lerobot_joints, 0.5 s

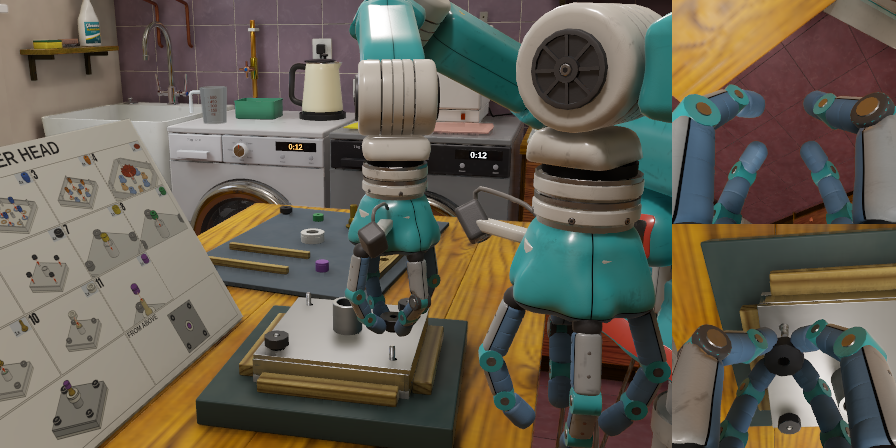R joints 123 22 -98 83 -57 72 -29, 419 47 105, 0 0 -100, 28 -96 0, 18, tips 0 -15 122, 15 0 122, 0 16 122, -16 0 122. L joints 110 86 -90 122 -68 85 -55, 382 303 145, 0 0 -100, -36 -93 0, 39, tips 0 26 123, 26 0 123, 0 -26 123, -26 0 123. Torso joints 332. Base. Camera 606 666 383, -20 -94 -27, -98 21 -1
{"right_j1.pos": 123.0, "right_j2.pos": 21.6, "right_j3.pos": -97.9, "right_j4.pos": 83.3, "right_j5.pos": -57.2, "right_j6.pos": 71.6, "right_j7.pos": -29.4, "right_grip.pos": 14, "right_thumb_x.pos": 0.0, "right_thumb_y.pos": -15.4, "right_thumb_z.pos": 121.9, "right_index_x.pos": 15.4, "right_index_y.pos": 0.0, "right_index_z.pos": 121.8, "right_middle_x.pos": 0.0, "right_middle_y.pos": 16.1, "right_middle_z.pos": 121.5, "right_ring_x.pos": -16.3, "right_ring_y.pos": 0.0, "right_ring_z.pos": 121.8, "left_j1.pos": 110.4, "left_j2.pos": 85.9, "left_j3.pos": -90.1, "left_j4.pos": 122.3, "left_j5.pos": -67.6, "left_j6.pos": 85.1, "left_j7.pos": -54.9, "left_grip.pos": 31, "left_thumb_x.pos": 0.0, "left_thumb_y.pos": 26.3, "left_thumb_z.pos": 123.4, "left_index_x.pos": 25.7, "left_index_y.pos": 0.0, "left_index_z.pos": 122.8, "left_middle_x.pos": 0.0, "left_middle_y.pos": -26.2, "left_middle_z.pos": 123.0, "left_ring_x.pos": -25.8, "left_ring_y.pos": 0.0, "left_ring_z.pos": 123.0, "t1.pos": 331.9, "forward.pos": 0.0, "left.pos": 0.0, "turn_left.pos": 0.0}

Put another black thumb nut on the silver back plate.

{"right_j1.pos": 121.9, "right_j2.pos": 21.0, "right_j3.pos": -98.6, "right_j4.pos": 83.5, "right_j5.pos": -58.2, "right_j6.pos": 70.4, "right_j7.pos": -29.0, "right_grip.pos": 3, "right_thumb_x.pos": 0.0, "right_thumb_y.pos": -0.6, "right_thumb_z.pos": 113.2, "right_index_x.pos": -5.6, "right_index_y.pos": 0.0, "right_index_z.pos": 108.8, "right_middle_x.pos": 0.0, "right_middle_y.pos": -6.6, "right_middle_z.pos": 106.9, "right_ring_x.pos": 6.4, "right_ring_y.pos": 0.0, "right_ring_z.pos": 108.0, "left_j1.pos": 110.4, "left_j2.pos": 85.9, "left_j3.pos": -90.1, "left_j4.pos": 122.3, "left_j5.pos": -67.6, "left_j6.pos": 85.1, "left_j7.pos": -54.9, "left_grip.pos": 31, "left_thumb_x.pos": 0.0, "left_thumb_y.pos": 26.3, "left_thumb_z.pos": 123.4, "left_index_x.pos": 25.8, "left_index_y.pos": 0.0, "left_index_z.pos": 122.8, "left_middle_x.pos": 0.0, "left_middle_y.pos": -26.3, "left_middle_z.pos": 123.0, "left_ring_x.pos": -25.9, "left_ring_y.pos": 0.0, "left_ring_z.pos": 123.0, "t1.pos": 331.9, "forward.pos": 0.0, "left.pos": 0.0, "turn_left.pos": 0.0}
